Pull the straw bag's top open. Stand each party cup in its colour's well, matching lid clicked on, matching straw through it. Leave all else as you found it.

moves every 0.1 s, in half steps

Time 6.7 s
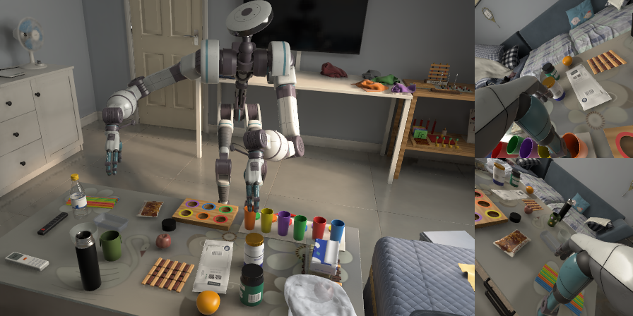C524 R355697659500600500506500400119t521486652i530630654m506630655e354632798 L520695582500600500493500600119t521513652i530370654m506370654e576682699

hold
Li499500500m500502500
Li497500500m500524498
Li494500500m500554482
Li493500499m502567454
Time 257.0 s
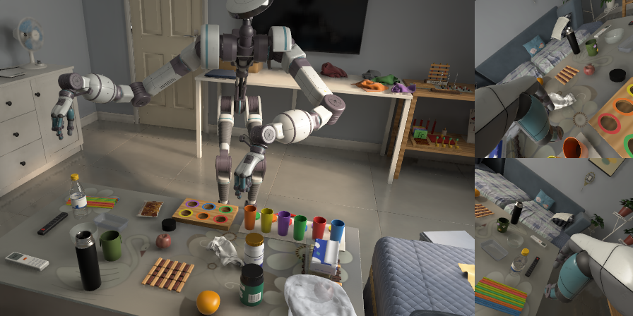C524 R305652646500600493481493402026t521525653i522590654m509554593e360635768 L512687585500600500548500588027t521475653i522409655m509445593e614624680

Le475562531
Le471562532
Le467560530
Le465560532
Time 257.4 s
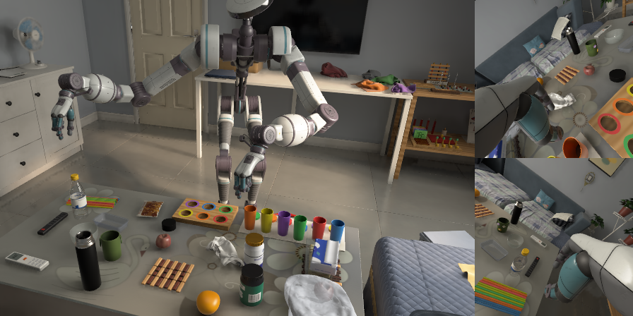C524 R305652646500600493481493402026t521525653i522590654m509554593e360635768 L512687585500600500548500588027t521475653i522409655m509445593e609638686

L499498497e460556532
L501500498e459550530
Le474530518
hold
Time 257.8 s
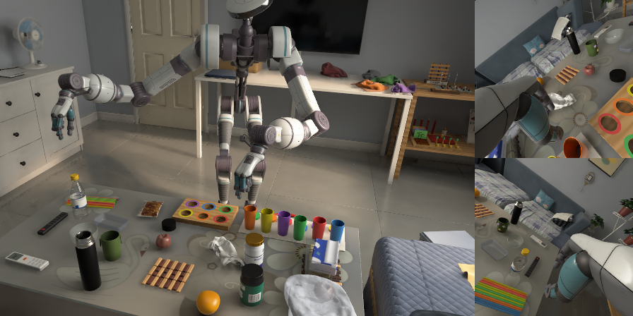C524 R305652646500600493481493402026t521525653i522590654m509554593e360635768 L512687585500600500548500588027t521475653i522409655m509445593e601647692

hold
hold
hold
Lt500504501i500494501m499500505
Lt500516502i502485502m499498523
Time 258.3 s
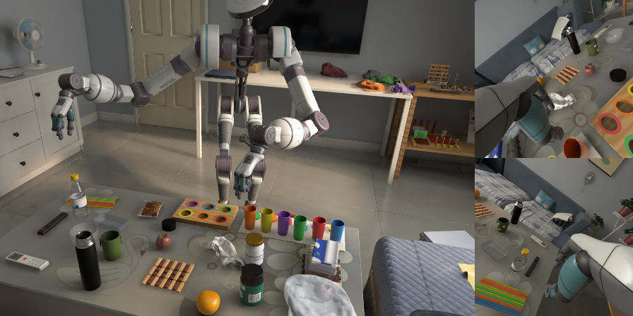C524 R305652646500600493481493402026t521525653i522590654m509554593e360635768 L512687585500600500548500588031t521477654i522406655m508446596e601647692

Lt500527501i502471501m497473550
Lt501530499i505469498m496434554
Lt500524497i507480497m498436536
Lt500514497i506489497m500456511
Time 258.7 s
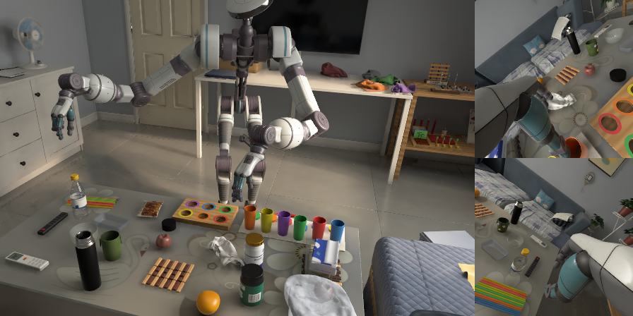C524 R305652646500600493481493402026t521525653i522590654m509554593e360635768 L512687585500600500548500588110t522510653i528374654m505385655e601647692

Lm501479500
Lm501489499
Li500499500m500493500
L501502503
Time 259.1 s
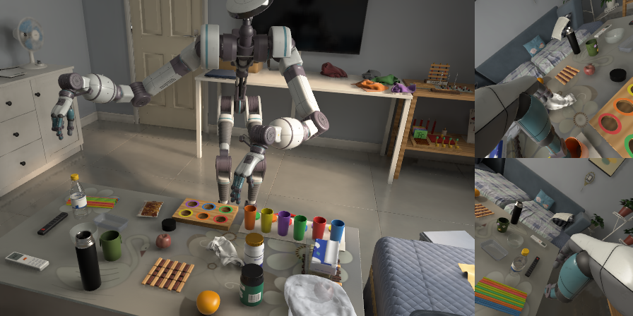C524 R305652646500600493481493402026t521525653i522590654m509554593e360635768 L512687585500600500548500588119t521514652i530369653m506370654e601647692

L506510507
L512522513t500494501i500507501m500504500
L521538523t500490501i500510501m500507500
L525550531t500488501i500511501m500510500
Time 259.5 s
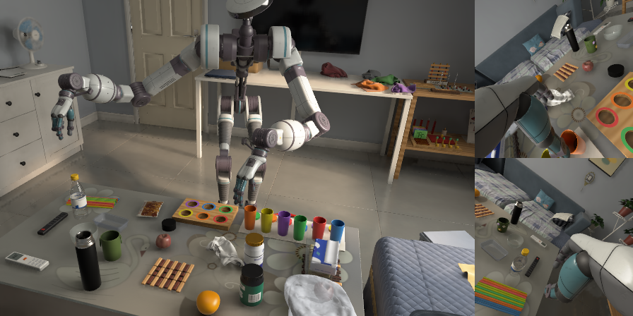C524 R305652646500600493481493402026t521525653i522590654m509554593e360635768 L516693589500600500547500588109t522506653i530378655m506375654e603649695

L529554532t500489500i500510500m500511500
L527552529t500489500i500510500m500511500
L519540522t500489500i500511500m500511500
L512526513t500493500i500511500m500511500
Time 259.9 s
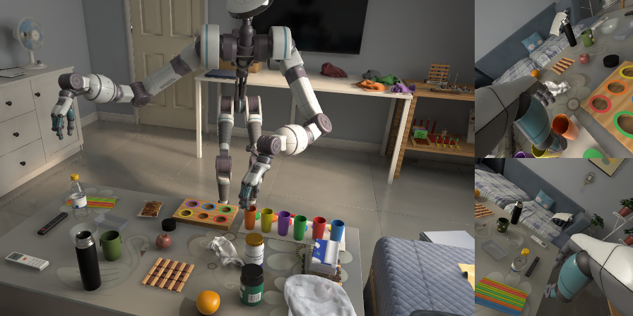C524 R305652646500600493481493402026t521525653i522590654m509554593e360635768 L520703594500600500548500588082t522493653i530391655m506388654e608653703

Lt500494500i500505500m500511500
Lt500496500i500505500m500505500
Lt500496500m500504500
Lt500497500i500504500m500501500
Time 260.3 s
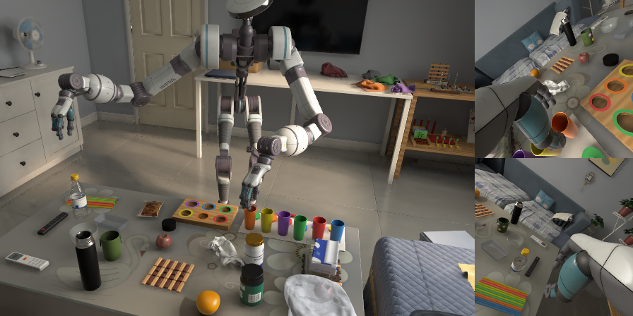C524 R305652646500600493481493402026t521525653i522590654m509554593e360635768 L521703594500600500548500588070t522488653i530398655m506396654e608654703

L500504500t500499500i500501500m500502500
L500514500i500499500m500501500
L501528498t500498500i500502500m500502500
L501542498t499500500i500501500m500500501
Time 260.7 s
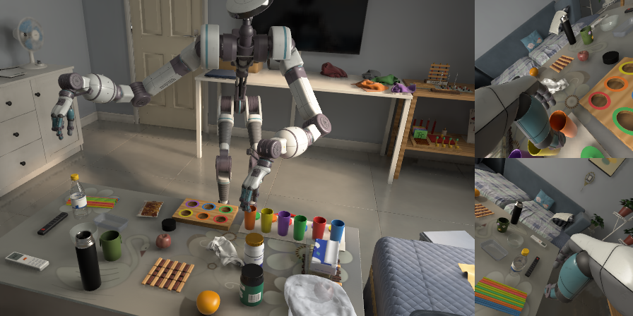C524 R305652646500600493481493402026t521525653i522590654m509554593e360635768 L521708594500600500548500588067t522486653i530399655m506398654e608655704

L501546498t500496500i500503500m500501500
L503538499t500498500m500502500
L500524500t500499500i500501500m500501500
L499512502t500496500i500503500m500503500
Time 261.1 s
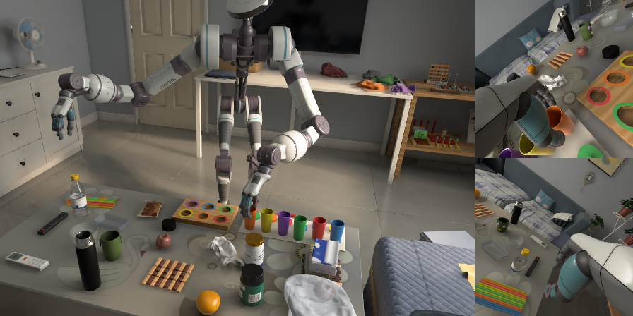C524 R305652646500600493481493402026t521525653i522590654m509554593e360635768 L521715594500600500548500588064t522484653i530401655m506399655e606656705

Lt500498500i500501500
Lt500497500i500502500m500501500
L500500500t500501500m500501500
Lt500497500i500504500m500504500
Lt500496500i500505500m500505500
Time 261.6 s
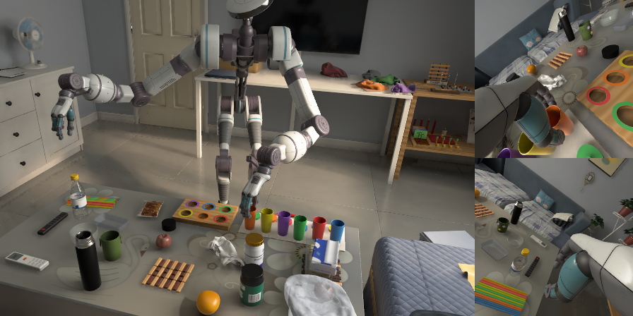C524 R305652646500600493481493402026t521525653i522590654m509554593e360635768 L521715594500600500548500588057t522481653i530405655m506403655e606657706

Li500505500m500505500
Lt500496500i500506500m500505500
Lt500496500i500506500m500505500
Lt500501500i500501500m500505500
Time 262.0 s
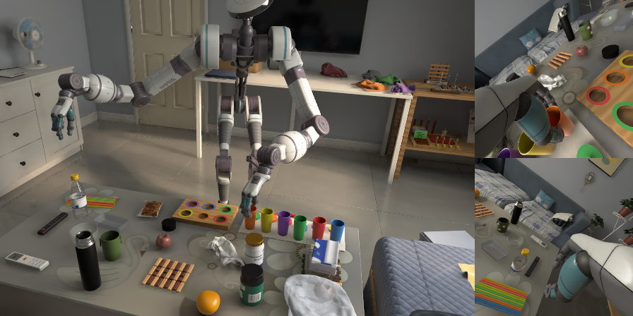C524 R305652646500600493481493402026t521525653i522590654m509554593e360635768 L521715594500600500548500588048t522478653i530410655m506410655e606657706

Lm500505500
Lm500505500
Lm500506500
Lt500496500i500503500m500500499
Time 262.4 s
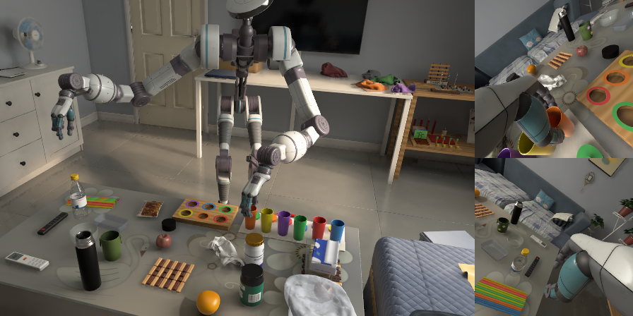C524 R305652646500600493481493402026t521525653i522590654m509554593e360635768 L521715594500600500548500588048t522480653i530409655m506414655e606657706

Lt500492499i500505499m500500499
Lt500488499i500507499m500501499
Lm500503499
Lt500489499i500507499m500504499
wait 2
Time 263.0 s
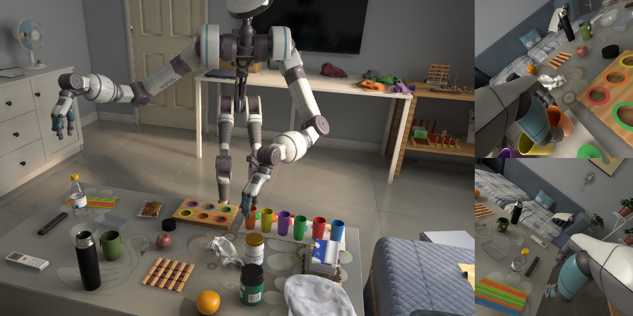C524 R305652646500600493481493402026t521525653i522590654m509554593e360635768 L521715594500600500548500588045t521477653i530411655m506413654e606657706

L500488500
L500470500
L501446498e518482487
L500428500
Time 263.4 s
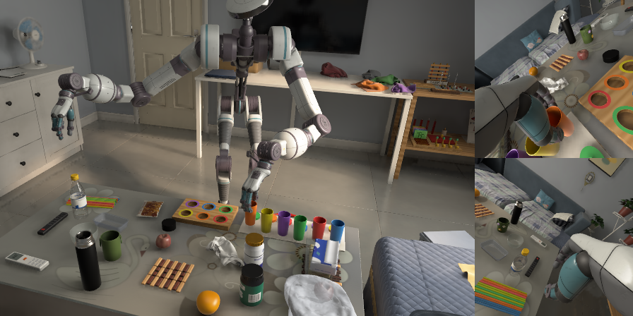C524 R305652646500600493481493402026t521525653i522590654m509554593e360635768 L521707594500600500547500588045t521477653i530411655m506413654e607655704

L496410500
L485404505500502500500
L466416511500504500500
L446436514502506501500
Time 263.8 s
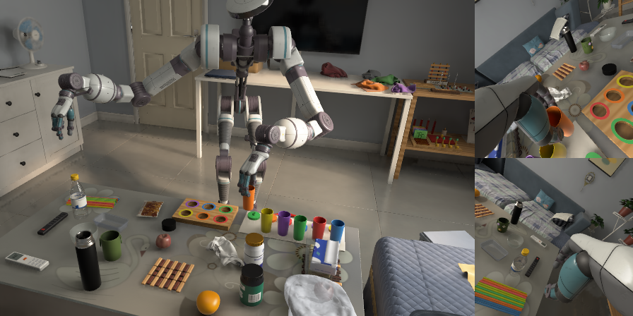C524 R305652646500600493481493402026t521525653i522590654m509554593e360635768 L516688596500600499549501587045t521477653i530411655m506413654e609651700

L422460520502508501500
L405480524500508500500e450502475
L393492528500510500500e441504476
L391496528500510500500e434506477
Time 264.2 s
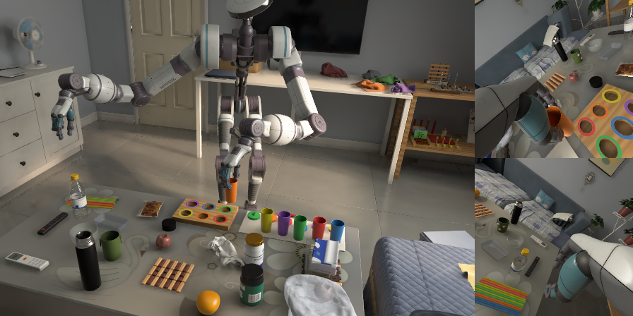C524 R305652646500600493481493402026t521525653i522590654m509554593e360635768 L496684601500600500555500584045t521477653i530411655m506413654e599651695

L391502530500512500500e430508480
L393504528500512500500e432508483
L405512524500510500500t502490498e438508490
L421524522500508500500e446510497
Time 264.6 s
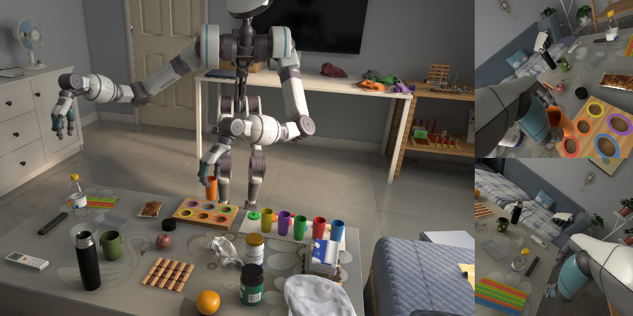C524 R305652646500600493481493402026t521525653i522590654m509554593e360635768 L474686607500600500561500579045t522477653i530411655m506413654e584653691

L445546516e461514507
L464562510499502502500
L483568504499502502500
L497566501
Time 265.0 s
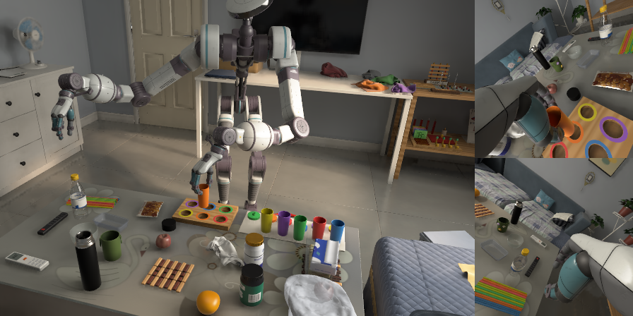C524 R305652646500600493481493402026t521525653i522590654m509554593e360635768 L467699608500600500563500578045t522477653i530411655m506413654e577656693

L503550499
L502532501
L500514500
hold
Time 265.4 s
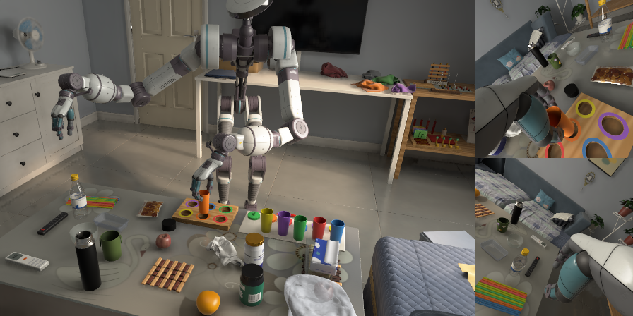C524 R305652646500600493481493402026t521525653i522590654m509554593e360635768 L468705608500600500563500578045t522477653i530411655m506413654e577658696

hold
L500500500
hold
L498506499t500490499
L498512499
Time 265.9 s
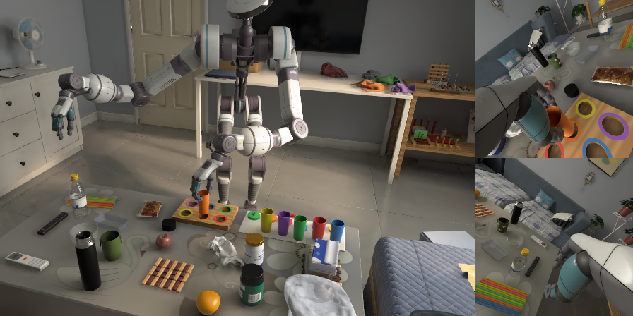C524 R305652646500600493481493402026t521525653i522590654m509554593e360635768 L467706608500600500563500578045t522477653i530411655m506413654e577658696

L496520500
L496524499
L496526499
L498524499
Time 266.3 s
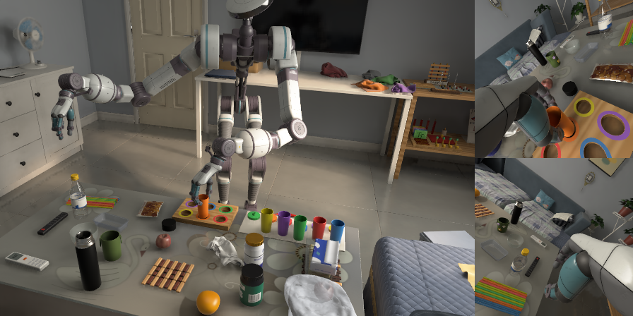C524 R305652646500600493481493402026t521525653i522590654m509554593e360635768 L467711608500600500563500578045t522477653i530411655m506413654e575659697

L500520500
L500514500
L500508500
hold
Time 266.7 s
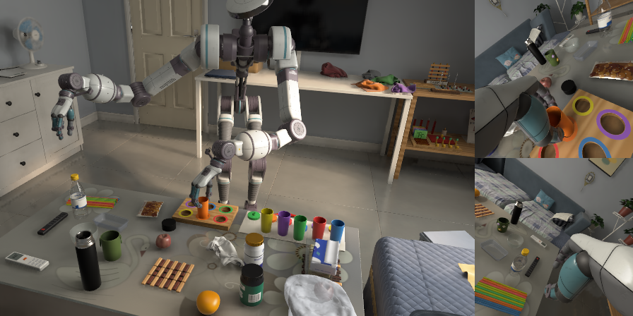C524 R305652646500600493481493402026t521525653i522590654m509554593e360635768 L467714608500600500563500578045t522477653i530411655m506413654e574660698

hold
hold
L500506500
L500512500t500492499i500505499m500503499
L500510500t500497500i500502500m500501500
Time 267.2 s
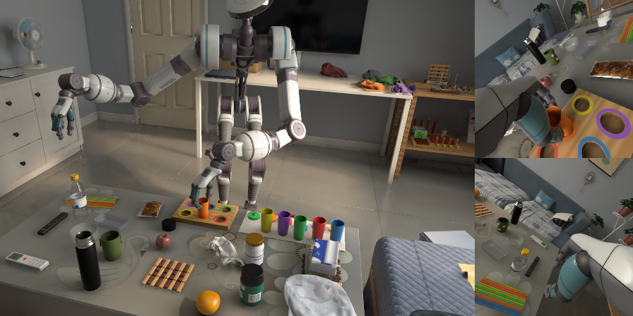C524 R305652646500600493481493402026t521525653i522590654m509554593e360635768 L467715608500600500563500578045t522478653i530411655m506413654e574660698

L500504500t500501500i500499500m500499500
hold
Lt500501500i500499500m500499500
Lt500501500i500499500m500499500
Lt500503500i500497500m500497500
Lt500506500i500492500m500491500
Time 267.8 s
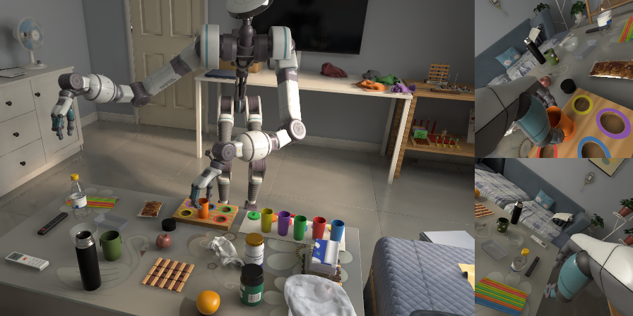C524 R305652646500600493481493402026t521525653i522590654m509554593e360635768 L467716608500600500563500578050t522480653i530409655m505411655e574660698

Li500492500m500490500
Lt500503500
Lt500499500
hold
hold
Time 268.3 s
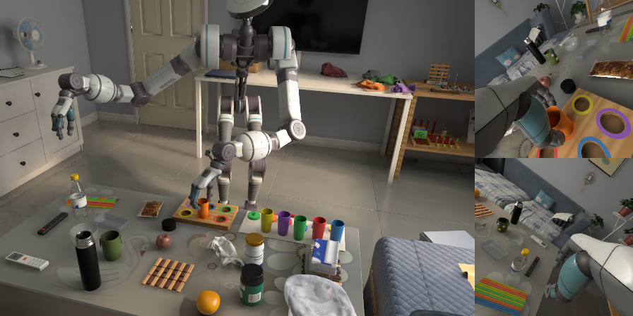C524 R305652646500600493481493402026t521525653i522590654m509554593e360635768 L467716608500600500563500578062t522483653i530401655m505401655e574660698

hold
L500490500e505494493
L500476500t500501500i500499500m500498500e508492490
L503460499t500503500i500497500m500497500e511490489
L509448499
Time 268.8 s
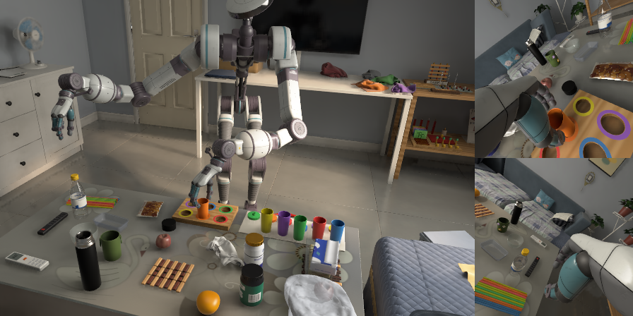C524 R305652646500600493481493402026t521525653i522590654m509554593e360635768 L467711608500600500563501578064t522484653i530400655m505400655e576659697

L524444494500498500500
L545450489500494500500
R500500500 L568468483502492501500
L588484477502492501500
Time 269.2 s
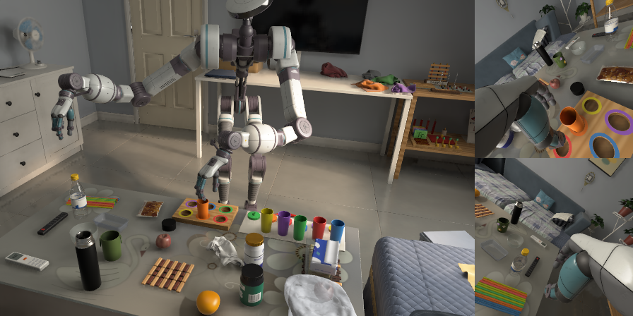C524 R305652646500600493481493402026t521525653i522590654m509554593e360635768 L476701606499600499560501580067t522486653i530398655m505398655e583657696

L602496474501490498500e567490508
L606498473501490498500
L607500472500490500500
L607502472500490500500
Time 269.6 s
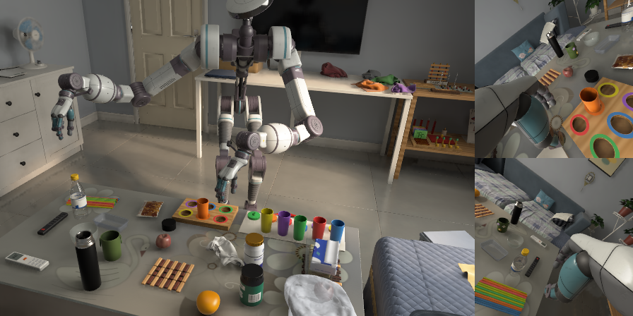C524 R305652646500600493481493402026t521525653i522590654m509554593e360635768 L498700600500600499554501584067t522486653i530398655m505398655e597655699

L609502472500490500500
L609500472500490500500
L607502472500490500500e559480513
L604504473501490498500
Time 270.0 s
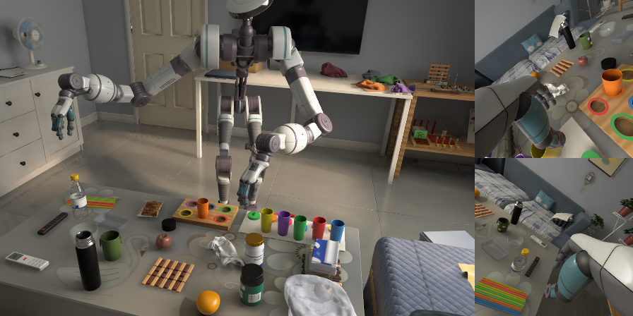C524 R305652646500600493481493402026t521525653i522590654m509554593e360635768 L521700594500600499548501588067t522486653i530398655m505398655e610652702

L593504475501490498500
L575508481500492500500
L552510487
L531508490500498500500
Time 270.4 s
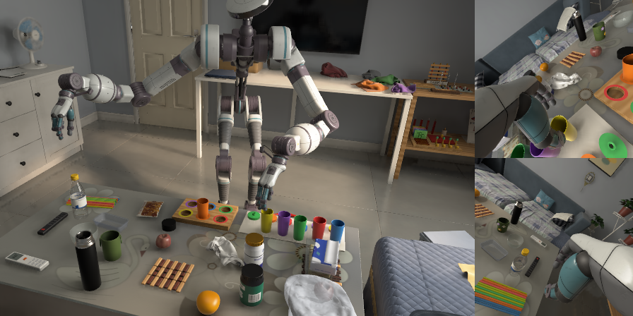C524 R305652646500600493481493402026t521525653i522590654m509554593e360635768 L538702590500600499543501590067t522486653i530398655m505398655e618650705

L515506495
hold
hold
hold
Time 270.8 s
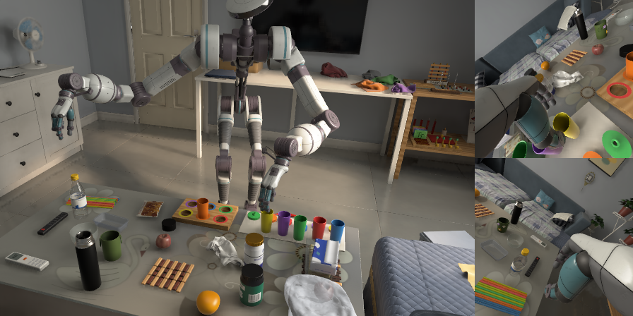C524 R305652646500600493481493402026t521525653i522590654m509554593e360635768 L540702589500600500542500591067t522486653i530398655m505398655e618650705

L497514501
L497528501t500497500i500501500m500502500
L497546501t500498500i500500499m500501500
L501552498t500495500i500502500m500502500
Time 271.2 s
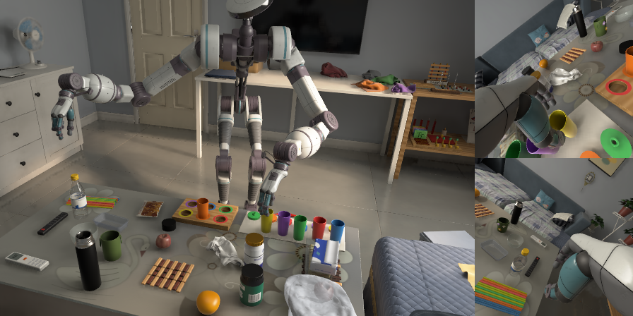C524 R305652646500600493481493402026t521525653i522590654m509554593e360635768 L539709590500600500542500591065t522484653i530399654m505399655e617651706

L500546500t500499500
L500530500
L500516500t500496500i500503500m500502500
L500506500t500499500i500501500
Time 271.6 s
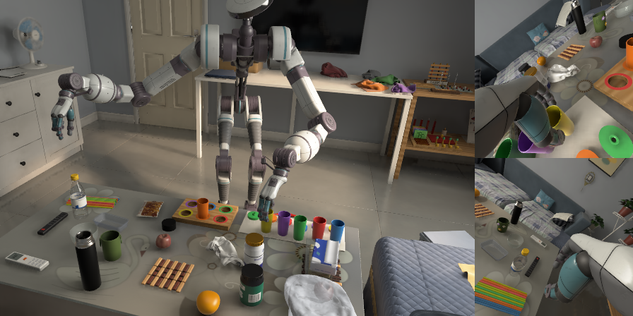C524 R305652646500600493481493402026t521525653i522590654m509554593e360635768 L539715589500600500543500591060t522481653i530401655m505401655e615653707

Lt500498500i500502500
Li500502500m500502500
Lt500496500i500505500m500505500
Li500505500m500505500
Lt500496500i500506500m500505500
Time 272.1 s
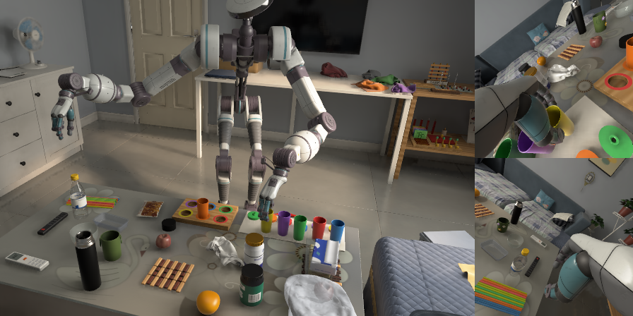C524 R305652646500600493481493402026t521525653i522590654m509554593e360635768 L539715589500600500542500591052t522478653i530405655m506406655e615653707

Lt499496500i500506500m500505500
Li500506500m500505500
Lt500501500i500501500m500505500
Lm500505500
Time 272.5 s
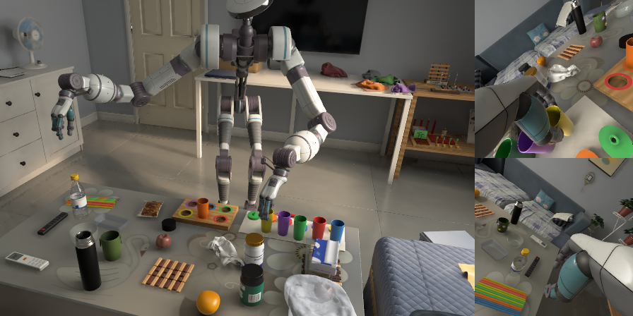C524 R305652646500600493481493402026t521525653i522590654m509554593e360635768 L539715589500600500542500591047t521477654i530409655m506411655e615653707

Lt500498500i500503500m500501500
Lt500492499i500506499
Lt500488498i500507498m500500499
Lt501488498i500507498m500502499
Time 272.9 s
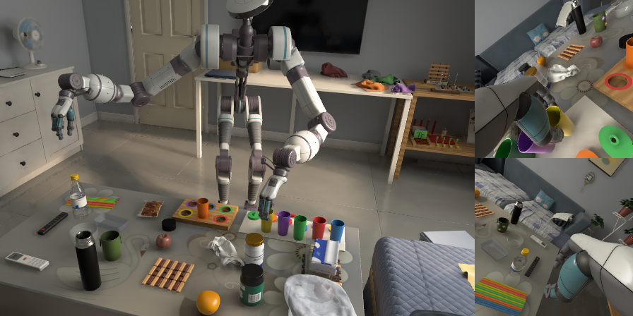C524 R305652646500600493481493402026t521525653i522590654m509554593e360635768 L539715589500600500542500591045t521477653i530411655m505412655e615653707

hold
Lm500503499
hold
hold
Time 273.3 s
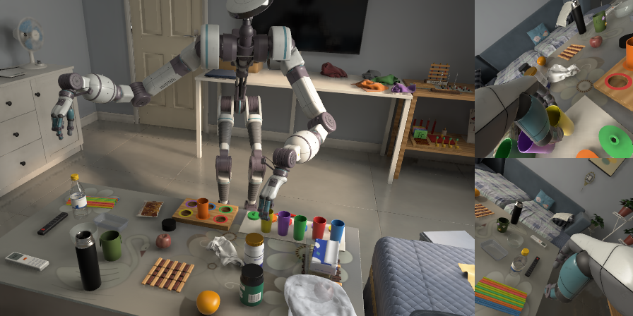C524 R305652646500600493481493402026t521525653i522590654m509554593e360635768 L539715589500600500542500591044t521476653i530410654m505412654e615653707

L500488500
L500472500e511488493
L501448498
L500430500
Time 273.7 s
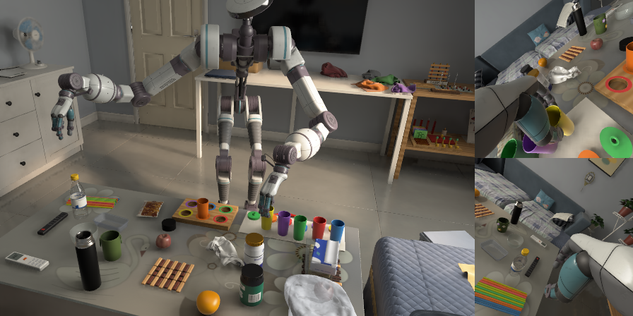C524 R305652646500600493481493402026t521525653i522590654m509554593e360635768 L539709589500600500542501591044t521476653i530410654m505412654e617651706

L496412500
L490404503
L474414507
L455432513502504501500
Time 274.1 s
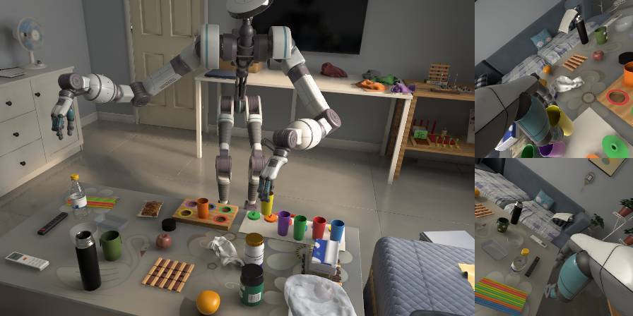C524 R305652646500600493481493402026t521525653i522590654m509554593e360635768 L537691590500600499542501591044t521476653i530410654m505412654e619647703

L429458518502506501500e476494474
L413476521501508498500
L403490526501510498500
L398496526500510500500
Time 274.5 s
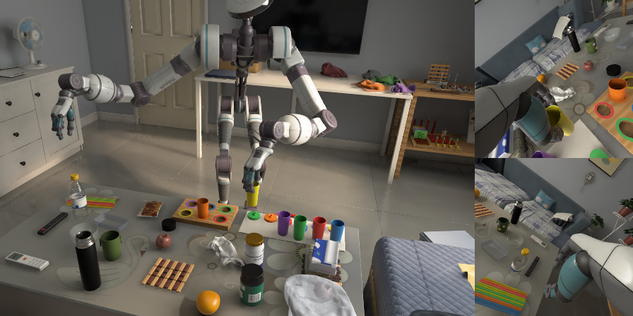C524 R305652646500600493481493402026t521525653i522590654m509554593e360635768 L519684594500600500547500588044t521476653i530410654m505412654e611648698

L395500529500510500500
L396500527500510500500
L396500527499510502500e442508478
L396500527499510502500
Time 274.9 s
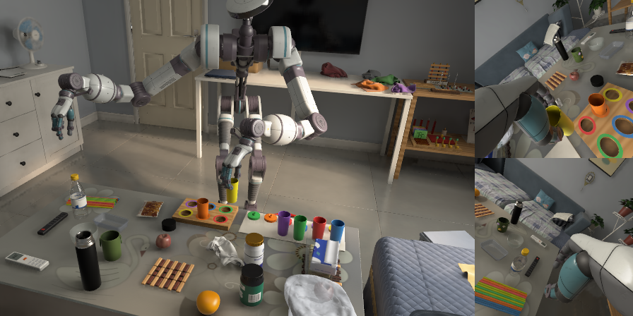C524 R305652646500600493481493402026t521525653i522590654m509554593e360635768 L497684600500600500554500584044t521476653i530410654m505412654e598650694

L398498528500512500500
L398498528500512500500
L397500525500510500500
L396500527500510500500
